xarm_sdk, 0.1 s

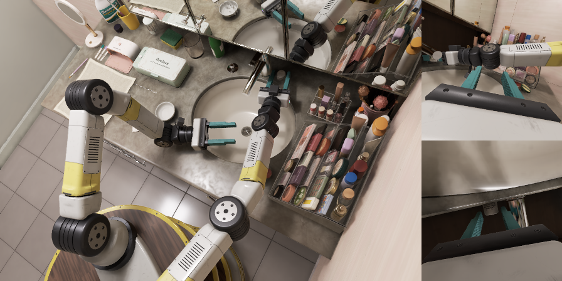R 917 315 850, 74 63 -26, -65 76 0, 47. L 626 218 897, 79 -61 0, -61 -79 0, 52. Camera 531 -258 1937, 2 44 -90, 80 -54 -25
right.set_servo_cartesian([917.5, 315.4, 850.4, -179.4, 75.1, -139.0])
right.set_gripper_position(366)
left.set_servo_cartesian([626.3, 217.5, 896.9, -60.4, -89.8, -157.5])
left.set_gripper_position(402)

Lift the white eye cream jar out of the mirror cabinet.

right.set_servo_cartesian([916.7, 314.9, 850.2, -179.5, 75.1, -139.1])
right.set_gripper_position(57)
left.set_servo_cartesian([626.3, 217.4, 896.9, -58.7, -89.8, -159.2])
